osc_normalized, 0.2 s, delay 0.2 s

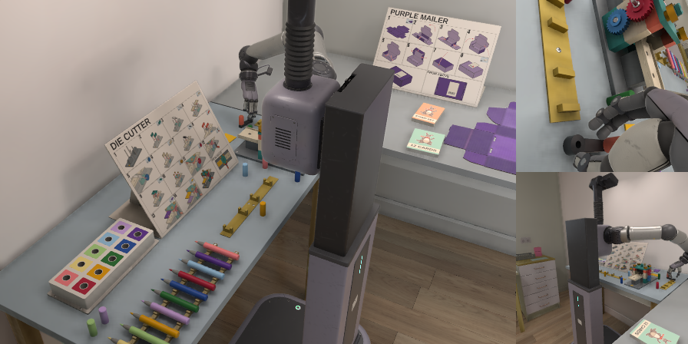R 395 -399 33, 11 8 -99, -61 79 0, 25, tips 13 21 104, 20 58 105, 5 58 105, -8 34 56. Base. Camera -410 1082 1007, 37 -72 -59, -89 -46 0

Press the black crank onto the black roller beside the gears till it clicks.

[0.000, 0.000, -0.025, 0.000, 0.000, 0.000, 0.39, 0.000, 0.000, 0.000, 0.000, 0.000, 0.000, 0.000, 0.000, 0.000, 0.000, 0.000, 0.000, 0.000, 0.000, 0.000]
